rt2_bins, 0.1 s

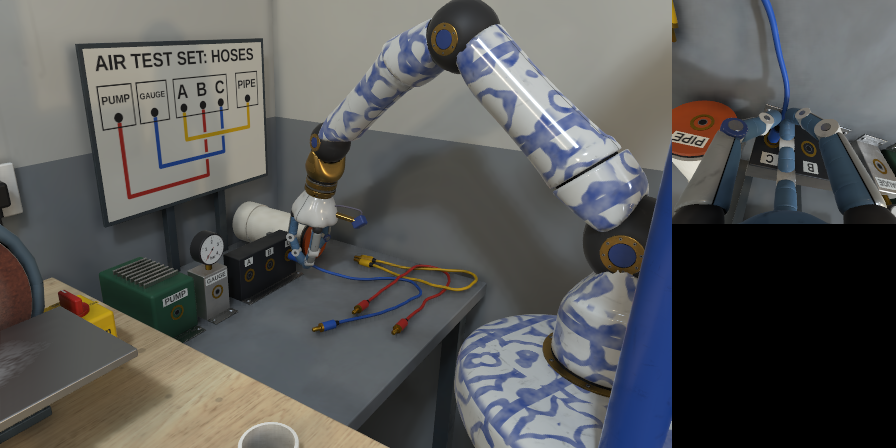R 614 157 56, 21 11 -97, -25 97 5, 3, tips 0 -12 148, 11 4 149, -1 5 146. Base. Camera -265 607 506, 80 -48 -36, -51 -86 1

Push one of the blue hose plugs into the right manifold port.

0 128 128 128 128 128 128 255 128 128 128 127 127 128 128 128 128 128 128 128
